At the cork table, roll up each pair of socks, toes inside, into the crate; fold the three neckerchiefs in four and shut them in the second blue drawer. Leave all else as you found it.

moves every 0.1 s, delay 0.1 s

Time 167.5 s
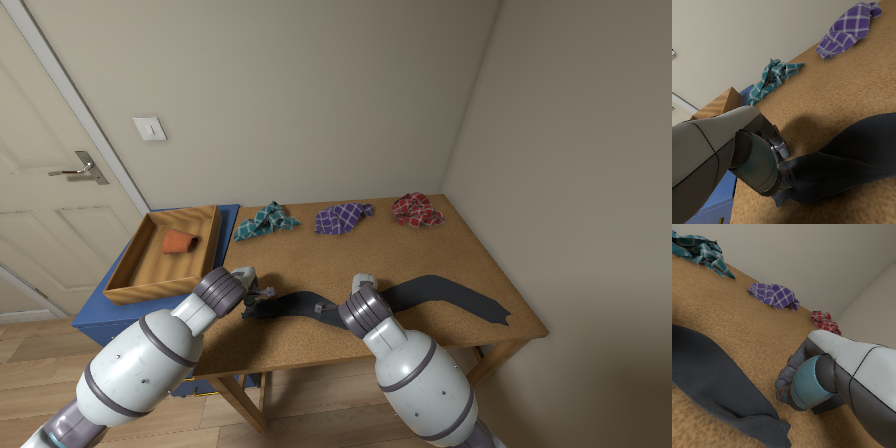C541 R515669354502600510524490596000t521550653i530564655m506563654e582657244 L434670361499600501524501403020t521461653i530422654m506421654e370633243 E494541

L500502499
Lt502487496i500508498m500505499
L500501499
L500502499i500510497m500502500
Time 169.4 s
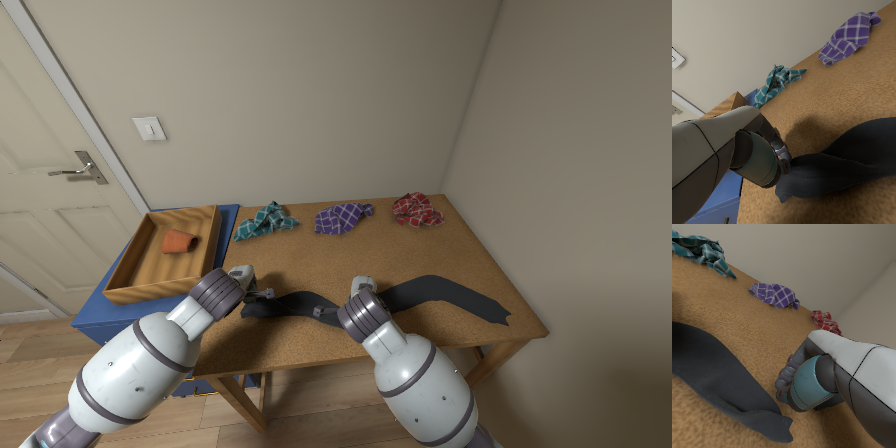C541 R514669352502600510524490596000t521550653i530565655m506563654e582658242 L434665359498600506525506403000t521443649i530431653m506431653e370633241 E494541

R497500491 L502483495503500501500
R497501489i500495499m500498500 L502484494504500501500t503486494
R496500487t502511497i499489497m500495499 L502484490506500501500
R495501486t503520493i499483494m501492497 L503485486507500502500e493497487
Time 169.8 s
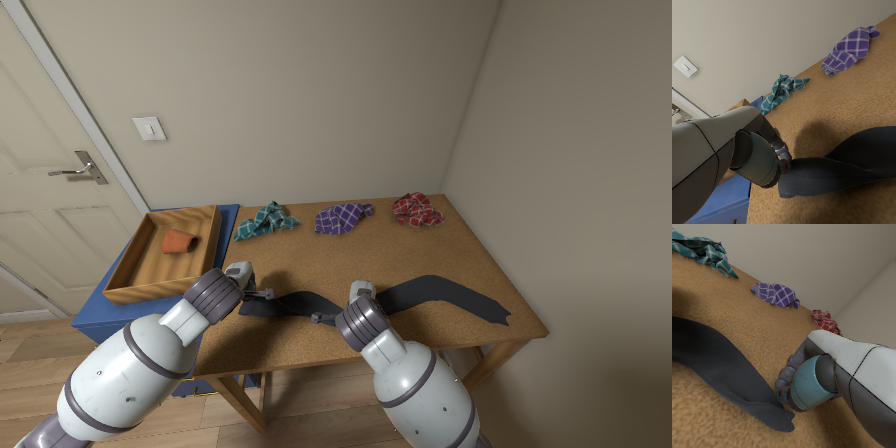C541 R513669348502599510525490596000t521550653i530564655m506563654e581658239 L435658357497599511525511404000t521443649i529432653m506431653e369632240 E494541

R495500485t504525490i499481492m501492496 L504488483508500502500e493497484
R496500485i499481492 L504491482509500502500
R496501486e503500492 L504498482509500503500
R496501487i498482492 L504503483510500503500
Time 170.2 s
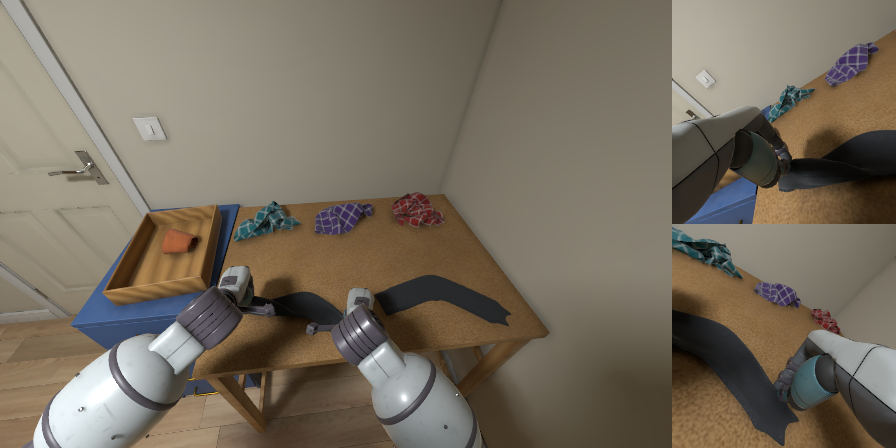C541 R511670342502600510524490596000t519551652i528563655m506560653e581659235 L436653351494597523524523406000t521443649i529432653m506431653e366632233 E494541

R497500487t506524490 L505510483510500503500
R496500487 L505514483510500503500
R496500486 L505515483510500503500
R496500486 L504515483510500502500
